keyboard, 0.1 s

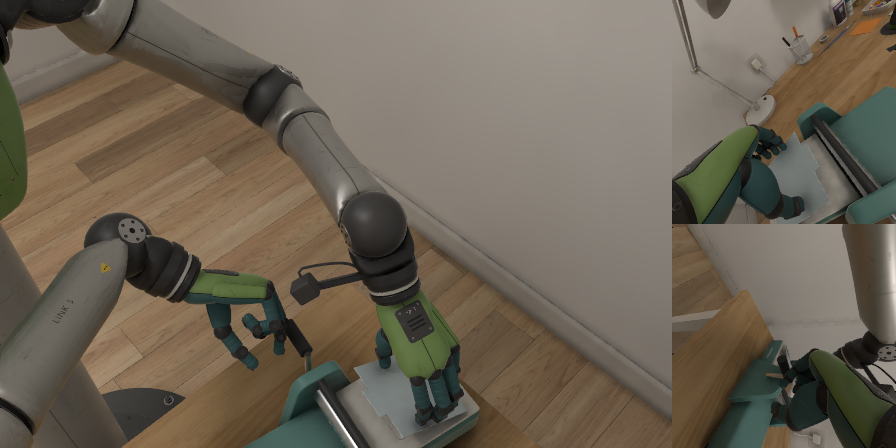R -90 715 416, 34 76 -55, 85 0 53, 11, tips 15 28 125, 15 65 126, 6 44 74, -10 40 66, -21 39 60. L 84 738 380, 0 100 0, -53 0 85, 70, tips 15 -4 124, 21 -89 126, 4 -90 125, -12 -90 122, -26 -88 109. Camera 849, 0 75 66, 100 0 0

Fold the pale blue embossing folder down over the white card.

R> f1 s1 L> a2 f7 s2
